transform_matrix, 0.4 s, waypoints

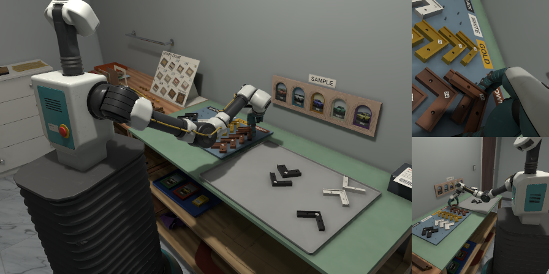R 642 -362 61, 1 2 -100, 83 56 2, 69, tips 15 5 125, 24 89 126, 6 89 125, -10 42 56, -22 42 51. Base. Camera -583 -912 754, 73 49 -47, 53 -85 -6
matrix: -0.559 0.829 0.012 0.642 0.829 0.558 0.025 -0.362 0.014 0.024 -1.000 0.061; gripper: 0.069; thumb: 0.015 0.005 0.125; index: 0.024 0.089 0.126; middle: 0.006 0.089 0.125; ring: -0.010 0.042 0.056; little: -0.022 0.042 0.051
base: 0.000 0.000 0.000

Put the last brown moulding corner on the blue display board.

matrix: -0.443 0.896 0.026 0.692 0.896 0.443 0.012 -0.353 -0.001 0.029 -1.000 0.052; gripper: 0.054; thumb: 0.017 0.042 0.118; index: 0.023 0.071 0.124; middle: 0.005 0.070 0.122
